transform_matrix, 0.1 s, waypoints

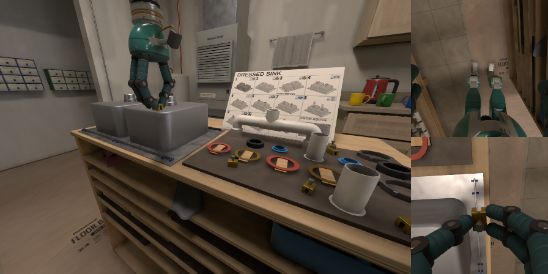R 496 -232 164, 0 1 -100, -23 97 1, 13, tips 0 -15 145, 12 14 146, -12 14 146. L 468 71 349, 0 0 -100, 0 -100 0, 126, tips 0 75 145, 12 -74 147, -12 -74 147. Base. Head -46 20. Camera 172 -67 198, 65 -67 -34, -72 -70 0
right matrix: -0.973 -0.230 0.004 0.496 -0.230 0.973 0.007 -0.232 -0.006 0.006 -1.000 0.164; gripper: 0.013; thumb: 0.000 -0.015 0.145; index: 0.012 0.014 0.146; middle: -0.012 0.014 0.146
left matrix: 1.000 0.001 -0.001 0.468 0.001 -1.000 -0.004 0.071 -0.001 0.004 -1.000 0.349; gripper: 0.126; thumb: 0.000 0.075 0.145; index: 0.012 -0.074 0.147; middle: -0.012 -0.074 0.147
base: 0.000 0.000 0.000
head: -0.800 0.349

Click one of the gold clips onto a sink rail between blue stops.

right matrix: -0.973 -0.229 0.003 0.496 -0.229 0.973 0.007 -0.232 -0.005 0.006 -1.000 0.161; gripper: 0.000; thumb: 0.000 -0.010 0.143; index: 0.012 0.010 0.145; middle: -0.012 0.010 0.145
left matrix: 1.000 0.000 0.000 0.468 0.000 -1.000 0.000 0.071 0.000 0.000 -1.000 0.348
head: -0.794 0.345
